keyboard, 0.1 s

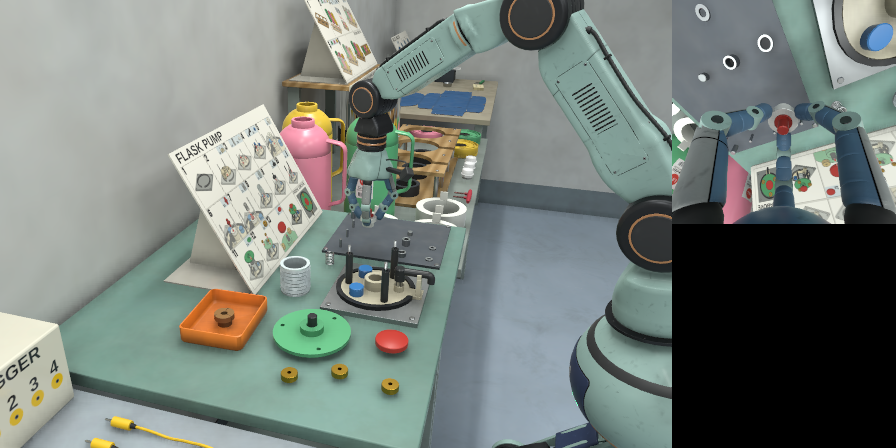R 75 482 1113, 0 100 1, -94 0 -33, 29, tips 0 -23 146, 19 11 146, -19 11 145. Base. Camera 568, 1 41 91, 100 -1 0

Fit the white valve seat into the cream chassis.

> d1 r4 s22 x15
